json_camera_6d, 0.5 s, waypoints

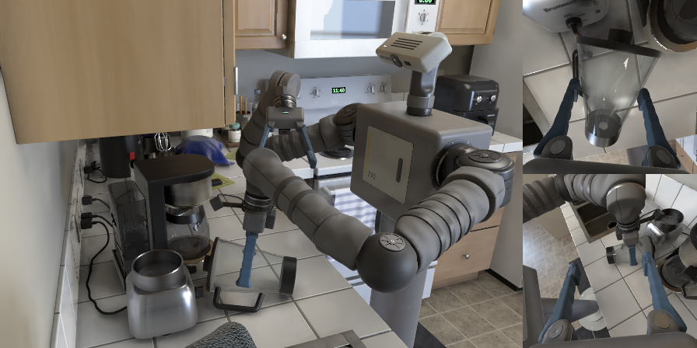R 61 -30 1076, -2 86 -50, -100 -2 1, 124. L -34 218 1016, -16 92 37, 7 -36 93, 117. Camera 1559, 1 -93 -37
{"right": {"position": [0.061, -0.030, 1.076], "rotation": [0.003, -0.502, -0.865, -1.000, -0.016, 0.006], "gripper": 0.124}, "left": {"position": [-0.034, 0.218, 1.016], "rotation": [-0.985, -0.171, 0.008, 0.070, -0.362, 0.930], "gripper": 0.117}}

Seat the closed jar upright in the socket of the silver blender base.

{"right": {"position": [0.061, -0.030, 1.076], "rotation": [0.003, -0.502, -0.865, -1.000, -0.017, 0.006], "gripper": 0.124}, "left": {"position": [-0.032, 0.200, 1.009], "rotation": [-0.985, -0.171, 0.008, 0.070, -0.363, 0.929], "gripper": 0.098}}
